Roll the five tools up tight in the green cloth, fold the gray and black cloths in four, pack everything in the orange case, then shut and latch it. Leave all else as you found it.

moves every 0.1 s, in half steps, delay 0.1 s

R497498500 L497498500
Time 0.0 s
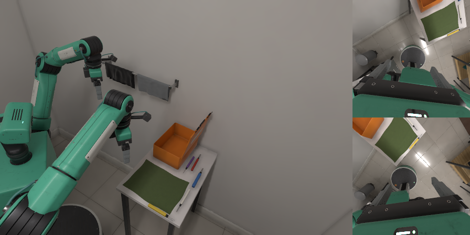C538 R462647388499600500542500409110e424627311 L416632464500600500542500409110e344621503

B500498502
B502492506
B504483512
B506475519
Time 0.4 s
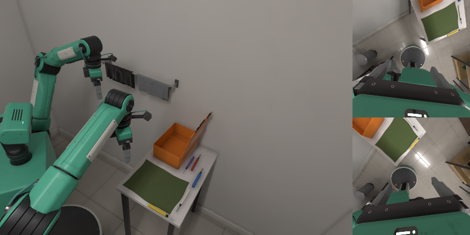C538 R463647388499600500544500410110e426627310 L416632464501600499544499410110e344621501

B508467525
B510460530
B511454535
B513448540
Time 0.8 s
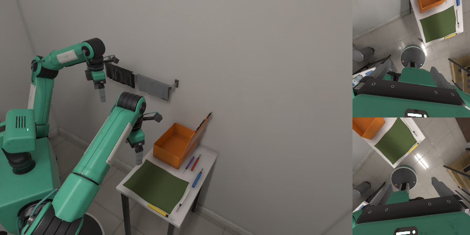C538 R474647386499600500551500414110e441627306 L421632458500600500551499414110e346621491

B514443544
B516439546
B517436548
B517434550
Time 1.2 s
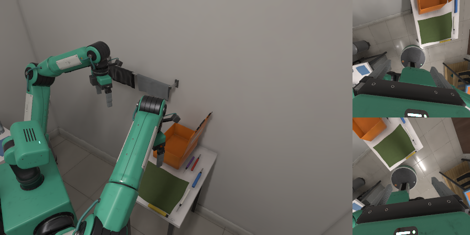C538 R491647385499600500562500422110e468627301 L429632449501600500562499422110e350621472

B517433551
B518434551
B517435550
B516437549
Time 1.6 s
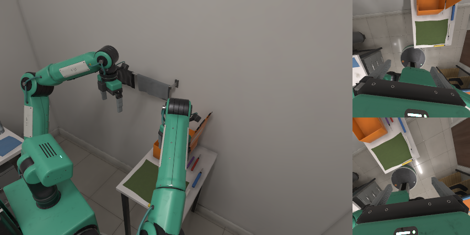C538 R512647386499600500574500432110e502627300 L440632439500600500574500432110e358621450

B516440546
B515444542
B513449539
B511455535
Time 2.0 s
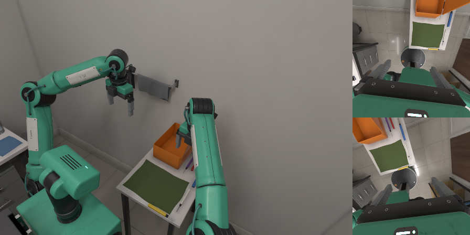C538 R529647390499600499582500443110e532627304 L451632433500600500582500443110e368621432

B509462529
B507469523
B505477518
B504485512
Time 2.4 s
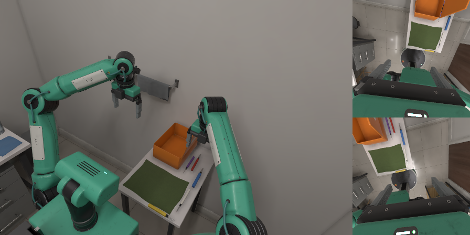C538 R539647394499600499587500450110e551627309 L458632430500600500587500450110e376621421

B502493505
L494500500
hold
hold
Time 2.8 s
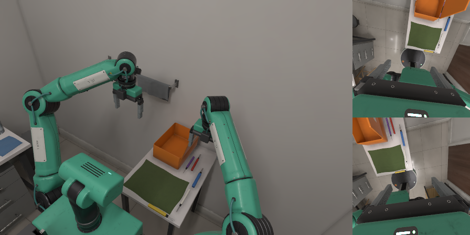C538 R541647395499600499587500452110e555627310 L459632430500600500587500452110e378621419

hold
hold
hold
hold
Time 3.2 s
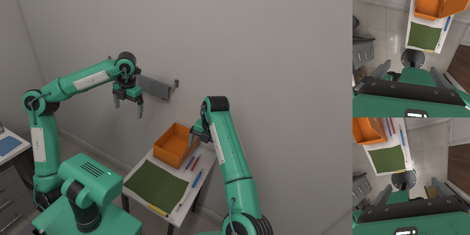C538 R541647395499600499587500451110e555627310 L459632430500600500587500452110e378621419

hold
hold
R499500499 L499500499e499494499
Le496490499
Re506490500 Le494488503
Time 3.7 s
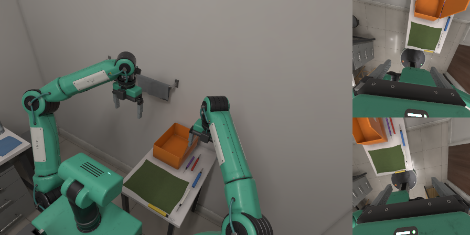C538 R541647395499600499587500451110e555627310 L459632430500600500587500452110e377620418

Re507488498 Le493486507
Re508484497 Le492484509
Re510482498 L497500497e490480510
Re511478497 Le490478510
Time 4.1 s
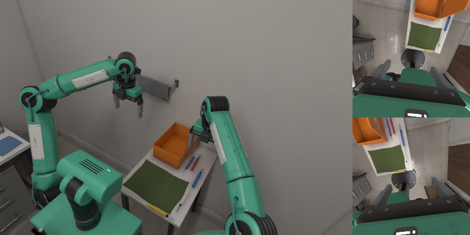C538 R541647395499600499587500451110e557624309 L459632430500600500587500452110e376617419

Re511476497 Le490474510
Re513474495 Le489472512
R499500499e514472497 Le489470512
Re513470498 Le489470512
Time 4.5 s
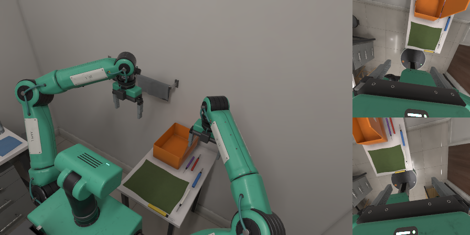C538 R541647395499600499587500451110e559618308 L459632430500600500587500452110e373611421

Re513470498 Le489470512
Re513472498 L496500499e490470513
Re514472500 Le492470511
Re513472501 Le492470511
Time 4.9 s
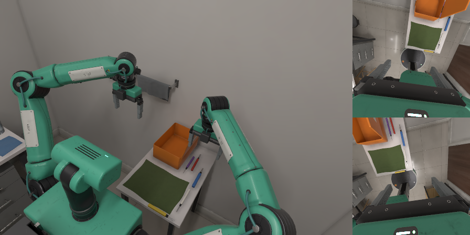C538 R541648395499600499587500451110e562612307 L459632430500600500587500452110e370604423

Re513470501 Le495470511
Re513470501 Le495468511
Re513470501 Le495468511
R499498499e511470503 Le496468513
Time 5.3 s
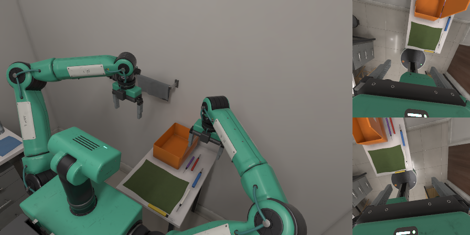C538 R541648395499600499587500451110e565605306 L459632430500600500587500452110e368597425

Re511470503 Le496468513
R499498499e511468503 Le497468511
Re510468504 Le497468511
Re510468504 L497498497e497468511
